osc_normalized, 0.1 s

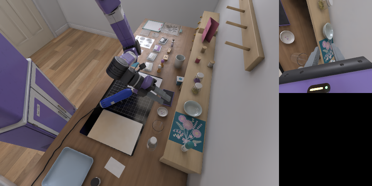R 446 -420 254, 63 -57 -52, 39 -35 85, 40. Camera 220 -649 768, 21 51 -84, 92 -39 0

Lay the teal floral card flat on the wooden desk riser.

[-0.009, 0.003, 0.006, 0.000, 0.000, 0.000, 0.27]
